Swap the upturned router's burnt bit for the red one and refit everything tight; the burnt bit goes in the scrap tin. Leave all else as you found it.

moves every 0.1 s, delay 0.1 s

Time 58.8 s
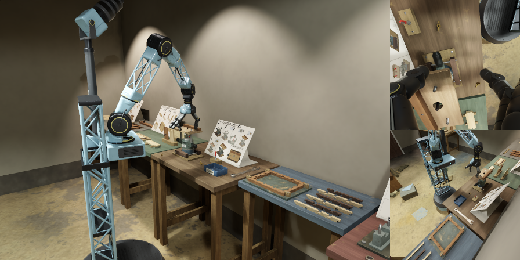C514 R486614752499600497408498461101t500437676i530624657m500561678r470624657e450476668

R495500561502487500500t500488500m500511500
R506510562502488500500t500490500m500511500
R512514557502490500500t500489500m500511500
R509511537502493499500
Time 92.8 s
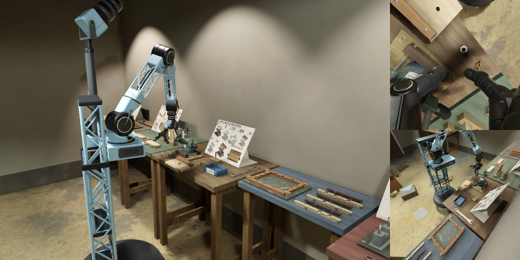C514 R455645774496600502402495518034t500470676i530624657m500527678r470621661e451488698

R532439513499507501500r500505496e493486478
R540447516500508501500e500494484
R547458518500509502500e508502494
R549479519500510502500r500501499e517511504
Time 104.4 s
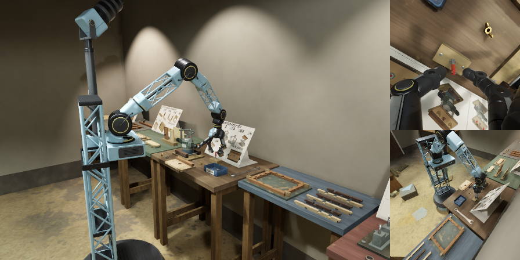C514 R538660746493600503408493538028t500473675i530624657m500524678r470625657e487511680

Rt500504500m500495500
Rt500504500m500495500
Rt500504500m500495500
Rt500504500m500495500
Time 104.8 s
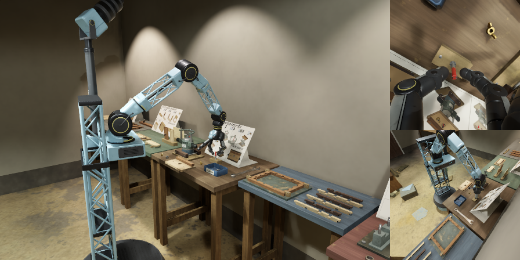C514 R538663746493600503408493538018t500477675i530624657m500518678r470625657e488513681

Rt500504500m500495500
Rt500504501m500495500
Rt500504501m500495500
Rt500499500m500499499
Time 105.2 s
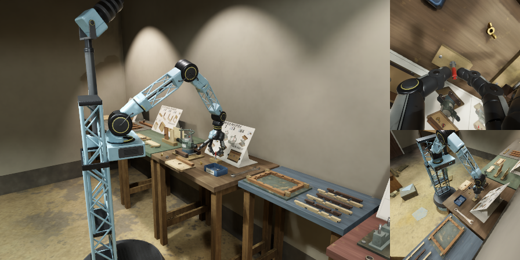C514 R538663746493600503408493538008t500481676i530624657m500513678r470625657e488513681

Rt500504498i500498502m500493497r500498501
R500501500t500508496i500493506m500486494r500495505
Rt500511495m500483492r500493506
Ri500492506r500492506
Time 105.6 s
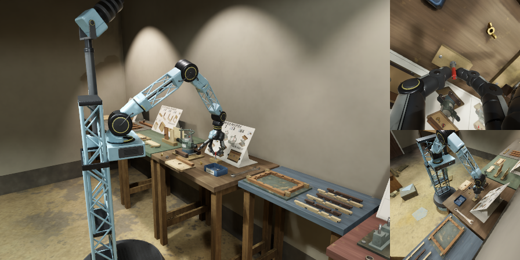C514 R538663746493600503408493538005t500482676i530622659m500511678r470622659e488513681

R500498500t500511496i500492506m500484493r500492506
R500497500i500492506r500492506
R500494500i500492505r500492505
R500493499i500492505r500492505
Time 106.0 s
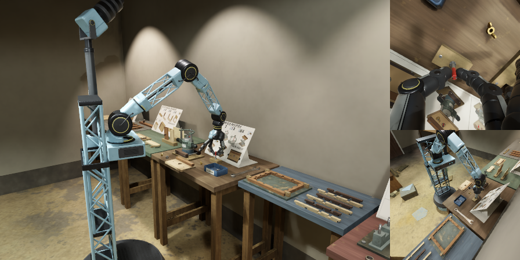C514 R538662746493600503408493538004t500483675i530612667m500511678r470613666e487512681

R500489500i500492505r500492505
R500483500i500492505r500492505
R500469500
R498456501
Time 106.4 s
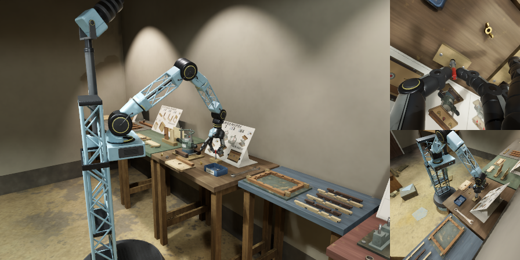C514 R538658746493600503408493538004t500483675i530602673m500511678r470603673e486510680

R491446507
R482445514
R469451524
R459460531
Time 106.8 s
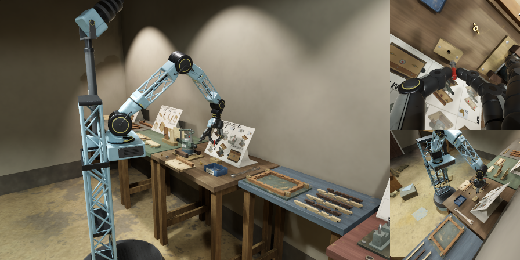C514 R534639748494600503408493538004t500483675i530599675m500511678r470600675e478499677

R454466535
R454466536
R454465536
R453468535
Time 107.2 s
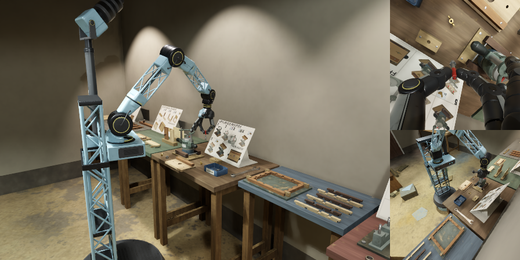C514 R517623761494600503408493538004t500483675i530599675m500511678r470600675e465490681

R451477537
R450489539
R449503539
R453513536
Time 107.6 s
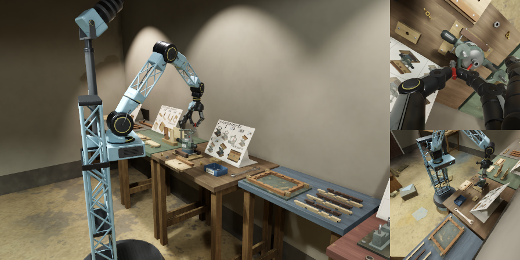C514 R497614776494600503408493538004t500483675i530599675m500511678r470600675e456485686

R469512523
R487505509
hold
hold
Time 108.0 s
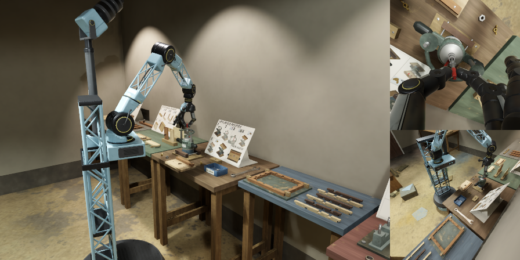C514 R484618786494600502408493538004t500483675i530599675m500511678r470600675e453486693

R500500500
R500503500
R501507499
R501510499
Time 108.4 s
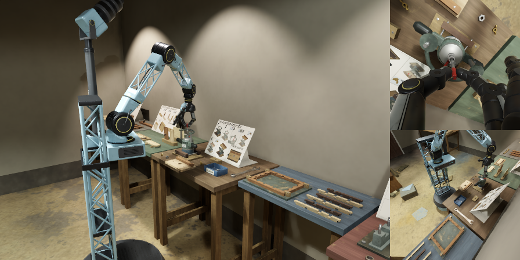C514 R484618786493600503408493538004t500483675i530599675m500511678r470600675e453486693

R500509500
R500506501
R500504500
R500504500
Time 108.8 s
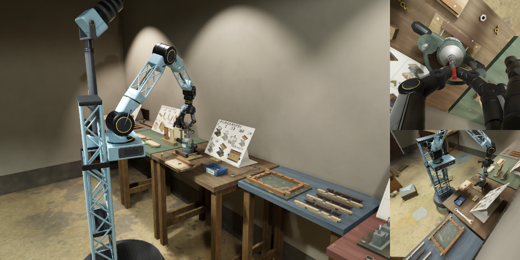C514 R484621786493600503408493538004t500483675i530599675m500511678r470600675e454488694

hold
R500500500
hold
hold
R500504500
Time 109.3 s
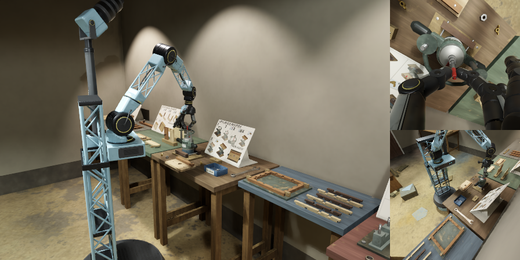C514 R484622786493600503408493538004t500483675i530599675m500511678r470600675e455488695

R500507500
R500508500
R500505500
hold
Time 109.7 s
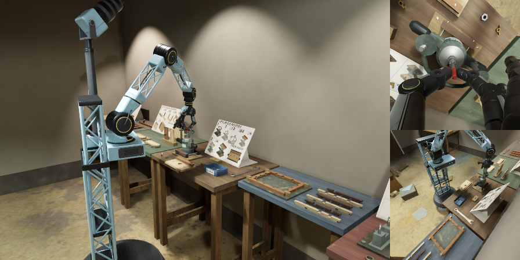C514 R484625786493600503408493538004t500483675i530599675m500511678r470600675e455489695

hold
R500500500
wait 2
R500499499t500505498m500492497
R500498499t500499500m500499500
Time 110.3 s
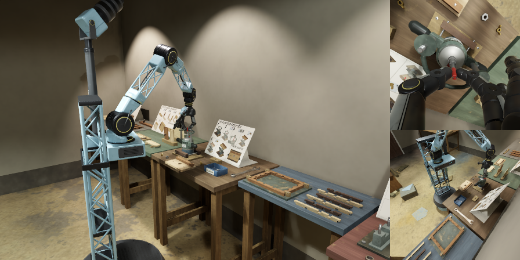C514 R484625786493600503408493538004t500483675i530599675m500511678r470600675e456489696

R500498500m500501500
R500498500
R500496500t500499500
R500493500m500501500
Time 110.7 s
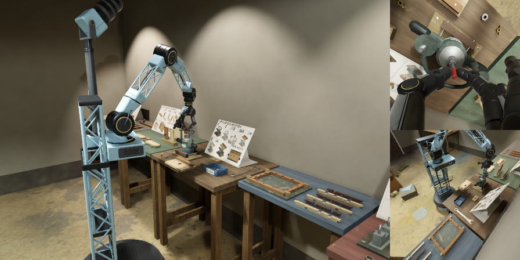C514 R484625786493600503408493538008t500481676i530599675m500513678r470600675e455489695

R500487500t500495500i500502499m500505500r500502499
R497481499t500491500i500513492m500511500r500513492
R484476493500497500500t500489500i500515491m500513500r500515491e481483490
R468478487500494499500t500491500i500514491m500511500r500514490e474478486
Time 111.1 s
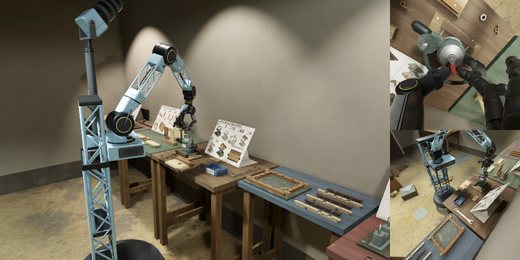C514 R484620786493600503408493538017t500477676i530603673m500517678r470603673e454487694

R457500482499492499500t500495500i500511492r500511492e478483491
R455528482499491499500t500499500i500510492r500505496
R460550484499492500500i500505495r500506495
R464557486500493500500i500505495r500505496
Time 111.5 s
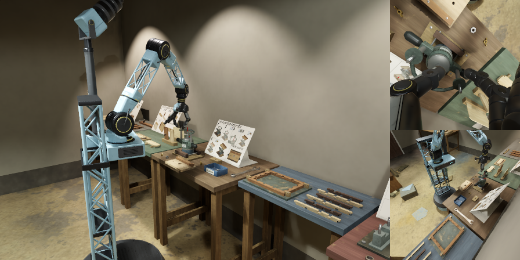C514 R469620780495600502404494529035t500469676i530619662m500528678r470617664e445481690

R467559485500494500500r500505496
R468560486500494499500r500505496
R468560486500493499500r500504496
R468558487500493499500
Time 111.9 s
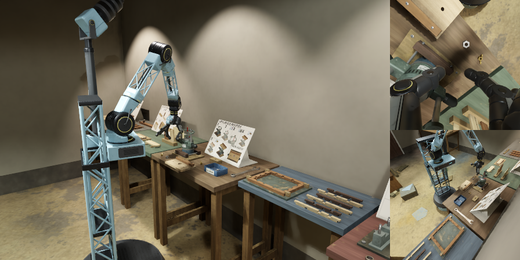C514 R456643774495600501402495520035t500469676i530624657m500528678r470622659e448486699

R474553489500495500500r500503497
R482546493500497500500r500503497
R491533496
R497521498
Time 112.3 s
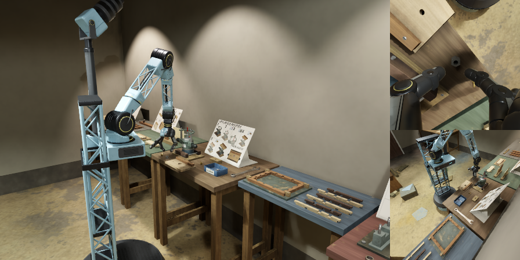C514 R445665770495600500401495513035t500469676i530624657m500528678r470621660e448495713

R500509499
Rr500503497
hold
hold
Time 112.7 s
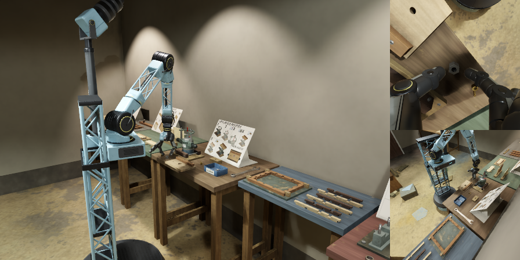C514 R444671770495600500401495513035t500470676i530624657m500528678r470620661e449499717

Rr500503497
R500501500t500502500m500498500r500505495
R500507501t500505500m500495500
R500513501500499500500m500495500
R500514501t500505500m500495500
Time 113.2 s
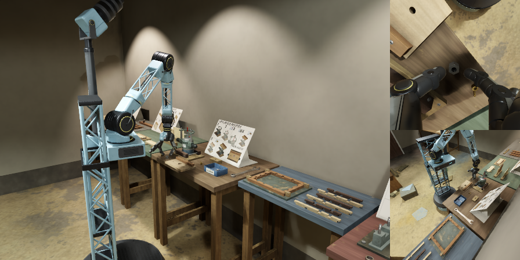C514 R444672770496600500401496513032t500471676i530624657m500526678r470619662e449499718

R500510501t500505500m500495500
Rt500505500m500495500
R500502500t500505500m500495500
Rt500499500m500499500
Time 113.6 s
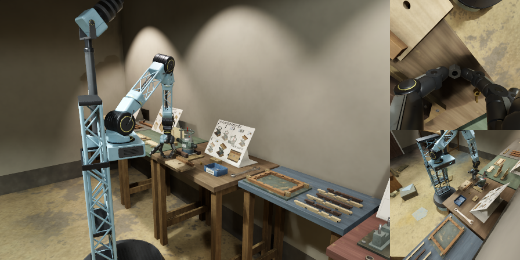C514 R444676770495600500401496512020t500477676i530624657m500521678r470619662e449502721

Rt500503499i500499502m500493498r500505496
Rt500506498i500495504m500488495r500501499
Rt500509497i500493506m500485494r500496503
Ri500492506r500492506
R499499499t500510497i500492506m500486495r500494505
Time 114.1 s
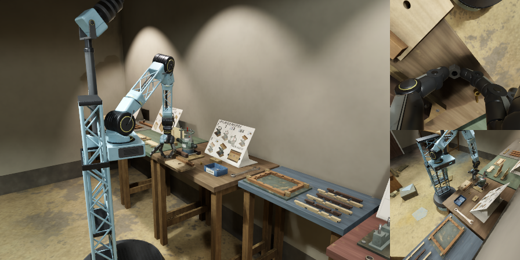C514 R444676770496600500401496512017t500478676i530620660m500518678r470617664e449502721

R499496499i500492506r500497502
R500492500i500492505r500499501
R500488500i500492505
R504477502500501500500i500492505r500497502
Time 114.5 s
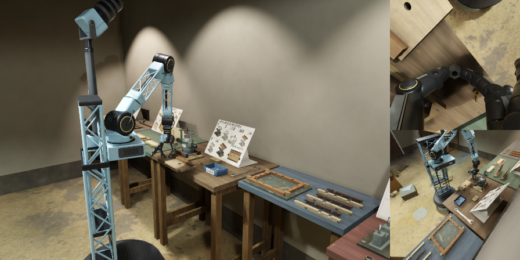C514 R444675770496600500401496512016t500478676i530611668m500518678r470609669e449501720

R510462504500502500500i500492505r500498501
R518449507500503500500i500492504e497473466
R525442509500505500500i500492504r500498501
R528439511500506500500i500494503r500496502
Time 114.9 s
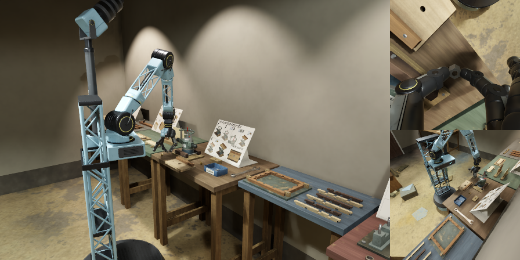C514 R448661771496600501401496514016t500478676i530601673m500518678r470607671e448493710

R531437512500506500500
R531437512500506501500r500496502
R531437513500506501500r500496502
R536441514499507501500
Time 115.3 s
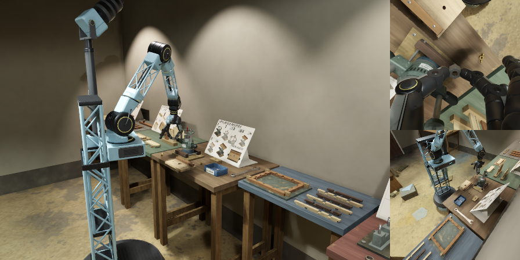C514 R459636776496600502402496522016t500479676i530595676m500518678r470603673e446484696

R543448516499508500500r500496502
R547463518500509500500
R547481518500509500500
R537496514500507500500
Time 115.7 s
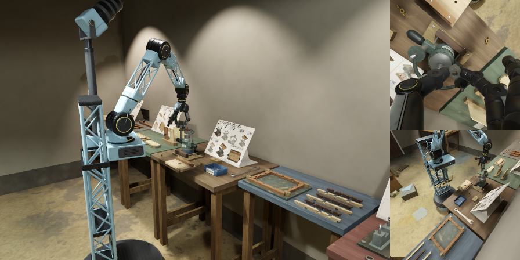C514 R475615782496600502405496532016t500479676i530595676m500518678r470599675e446481690

R520504508500504500500r500498501
R505506502
hold
R500501499500500499500
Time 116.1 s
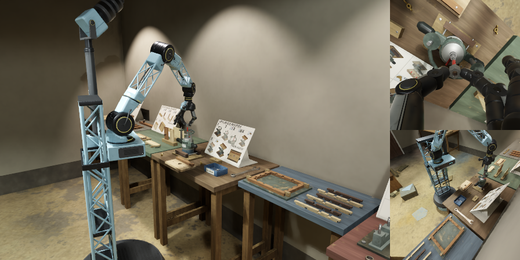C514 R485615786495600502408495538016t500479676i530595676m500518678r470597676e451485693

R500500500
hold
hold
hold
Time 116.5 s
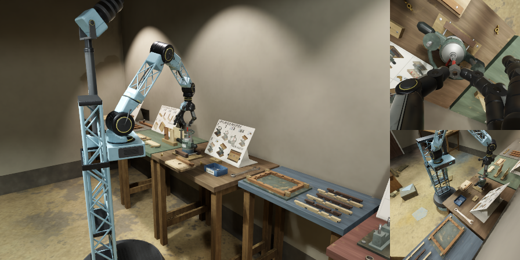C514 R485616786496600502408496538016t500479676i530595676m500518678r470597676e451485693

R500502499
R500505499
R500508499
R500509500
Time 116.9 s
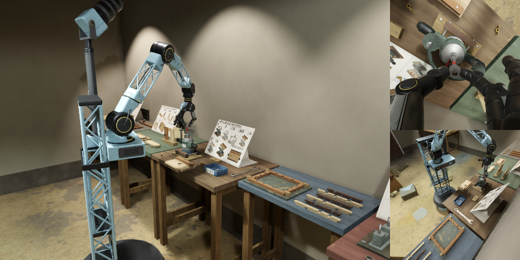C514 R485617786496600502408496538016t500479676i530595676m500518678r470597676e451485693

R500510500
R500511500
R500511500
R500511500
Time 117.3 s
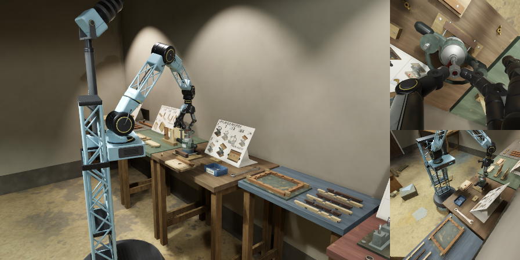C514 R485621786496600502408496538016t500479676i530595676m500518678r470597676e452487695

R500513499
R500515499
R501516500
R500516500
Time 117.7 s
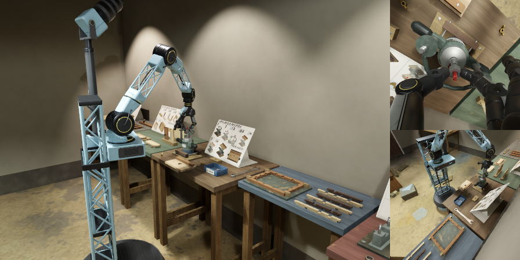C514 R485627786496600502408496538016t500479676i530595676m500518678r470597676e454489697

R500514500
R500512500
R500508500
R500506499
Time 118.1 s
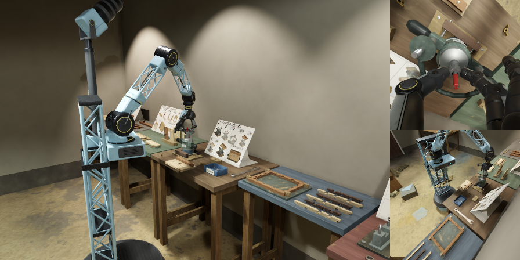C514 R485632786496600502408496538016t500479676i530595676m500518678r470597676e456491699

hold
hold
R500500500
hold
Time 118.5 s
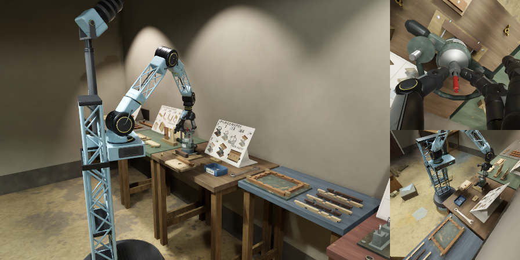C514 R485633786496600502408496538016t500479676i530595676m500518678r470598675e457492699

hold
Rt500505499m500493498r500499500
Rt500501500m500499500r500499500
Rt500499500m500501500r500500501
Rr500500501
Rt500499499m500501499r500499500
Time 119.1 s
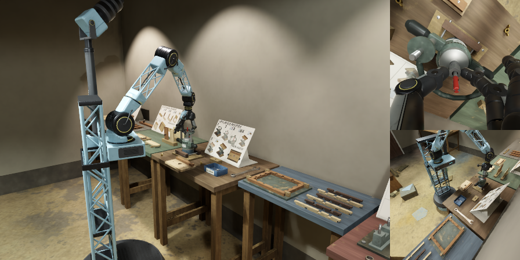C514 R485633786496600502408496538020t500477676i530595676m500520678r470600675e457492699

Rt500499499
Rt500496500m500503500r500499500
Rt500496500m500503500
Rt500496500
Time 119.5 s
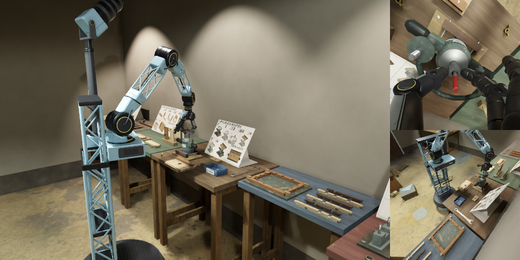C514 R485633786496600502408496538023t500476675i530595676m500522678r470598675e456492699

Rt500496500
R501499499
R501495499
R501490500t500496501
R500484500
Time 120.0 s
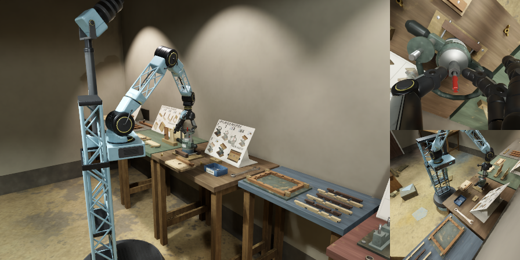C514 R485633786497600502408496538027t500473675i530595676m500523678r470598675e456491699

R500479500t500501500i500513493m500501500r500512493
R500472500t500502500i500517491r500516490
R500475500i500520488r500516490
R500486500i500516489r500514490
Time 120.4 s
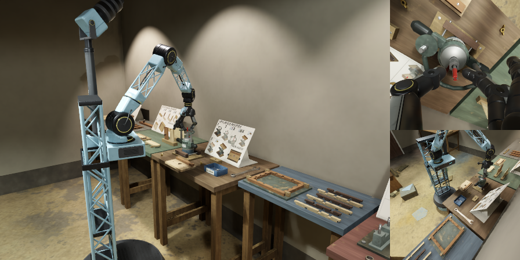C514 R485624786496600502408496538029t500472676i530605671m500524678r470608670e454488696

Ri500512490r500511492
R501500500i500508493r500507494
hold
Rr500502498
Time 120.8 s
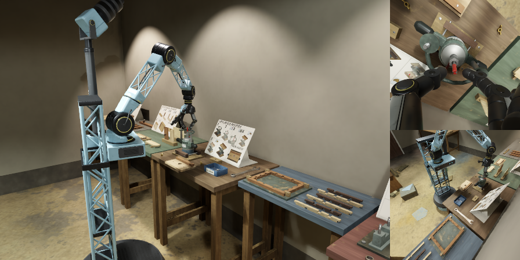C514 R485621786496600502408496538028t500473676i530622659m500524678r470623659e453487695

Rr500505496
Rt500497501m500504501
Rt500482506m500519505
Rt500457506m500541505r500501499
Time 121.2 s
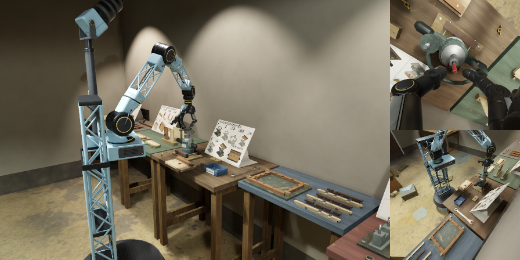C514 R485621786496600502408496538029t500473676i530624657m500525678r470624657e453487695

Rt500443500m500555500
Rt500452495m500542496r500499501
Rm500527494
Rt500486495
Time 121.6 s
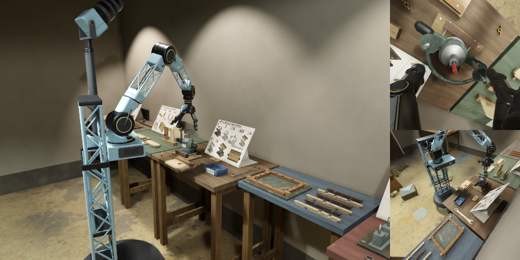C514 R485621786496600502408496538121t500428682i530624657m500573683r470625656e453487695

hold
hold
R503499500500487500500t500502500m500497500
R506498500500474499500t500506500m500493500
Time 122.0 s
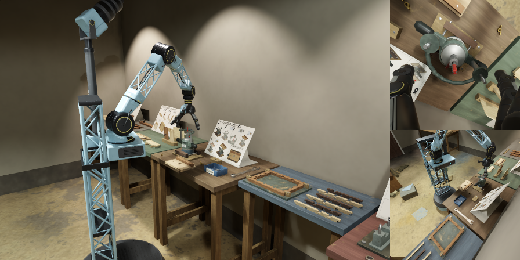C514 R485621786496600502408496538152t500409676i530624657m500590678r470625657e453487695

R508499500500466499500t500509500m500490500e510505497
R507500499500466499500t500510500m500490500e509505497
R507500499500467498500t500509499m500490499e511506496
R508501500500467498500t500508499m500490499
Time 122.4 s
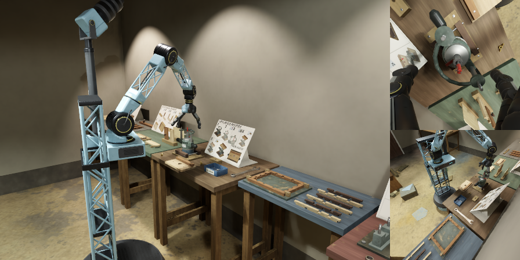C514 R487620786497600500400497498138t500418677i530624657m500579678r470625657e457489693

R508504500500468498500t500507500m500490500
R506511500501471499500t500506500m500490500
R504522499501482499500t500507500m500489501
R502530499500493500500t500508499m500489500
